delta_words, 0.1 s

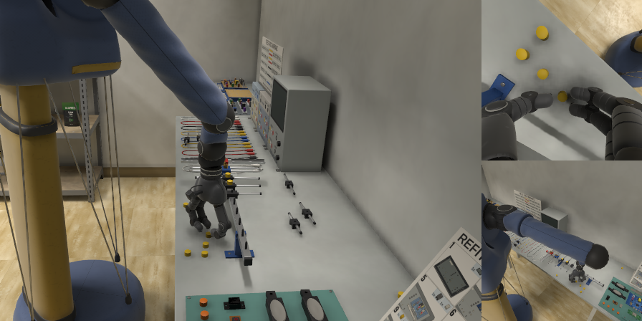R -56 659 1098, -1 100 0, -68 0 73, 25, tips 0 -25 158, 15 23 160, -15 23 160. Base. Camera 676, 2 37 93, 100 -6 0

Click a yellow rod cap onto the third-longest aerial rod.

R down 5 open 1t500500500i500500500m500500500 B500500500
